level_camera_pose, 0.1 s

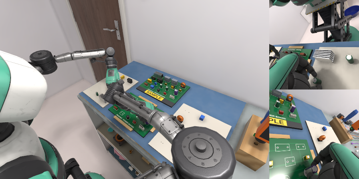R 7 502 375, 6 100 -2, 100 -6 6, 6, tips 15 33 124, 15 61 125, 7 45 62, -10 42 56, -22 42 51. L -180 509 600, 0 100 0, -3 0 100, 10, tips 15 -29 125, 15 -64 125, 6 -44 74, -10 -40 66, -21 -39 60. Base. Camera 551, -6 64 76, 100 10 0
R502626344506600498600494506006t500500500i500500500m500500500r500500500l500500500 L455627400500600500497500600010t500500500i500500500m500500500r500500500l500500500 B500500500

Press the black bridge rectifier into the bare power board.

R501628344506600498600494506000t502519494i504480492m500499501 Li499500500l501500500
